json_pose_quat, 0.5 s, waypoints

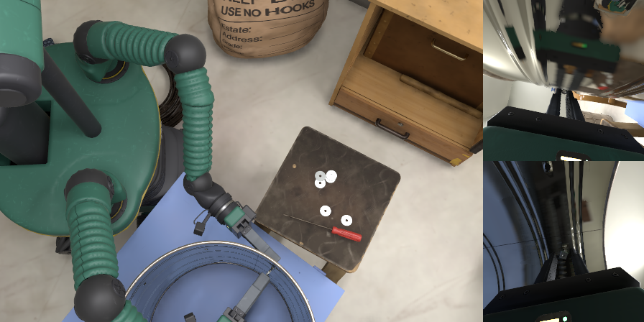R 459 -420 801, 65 76 0, -5 4 100, 32. L 486 -371 802, 67 -75 -1, 2 3 -100, 13. Base. Camera 403 -496 2012, 2 29 -96, 100 -5 0
{"right": {"position": [0.459, -0.420, 0.801], "rotation": [0.268, 0.223, 0.671, 0.655], "gripper": 0.032}, "left": {"position": [0.486, -0.371, 0.802], "rotation": [0.263, -0.241, 0.667, -0.654], "gripper": 0.013}, "base": [0.000, 0.000, 0.000]}

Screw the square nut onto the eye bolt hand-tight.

{"right": {"position": [0.459, -0.420, 0.802], "rotation": [0.512, -0.069, 0.701, 0.491], "gripper": 0.000}, "left": {"position": [0.486, -0.372, 0.802], "rotation": [0.262, -0.240, 0.668, -0.654], "gripper": 0.001}}
